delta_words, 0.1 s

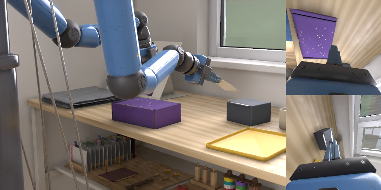R 253 228 1519, 72 43 55, 34 -90 26, 0. L 24 241 1657, 20 98 3, 66 -16 73, 0. Base. Camera 1166, 0 18 98, 100 1 0

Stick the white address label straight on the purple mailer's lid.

R left 58 down 1 away 7 ccw 2 close 1 L right 0 open 1 B500500500
